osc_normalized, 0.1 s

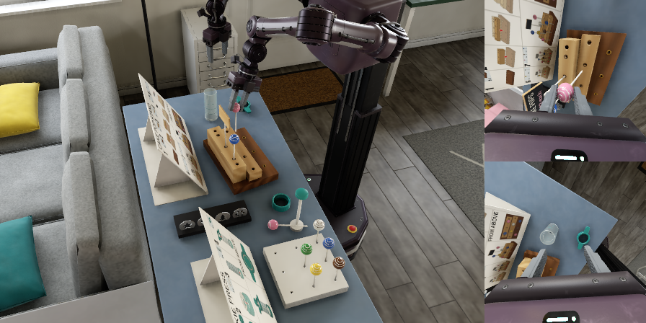R 406 -291 272, 0 0 -100, -93 -36 0, 70. L 475 -15 237, 41 14 -90, -91 7 -40, 30. Base. Camera 1083 1094 1257, -35 -61 -71, -87 49 2

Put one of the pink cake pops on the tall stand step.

[0.000, 0.000, 0.000, 0.000, 0.000, 0.000, -0.27, 0.065, -0.069, 0.006, 0.004, 0.003, -0.031, 0.47, 0.000, 0.000, 0.000]
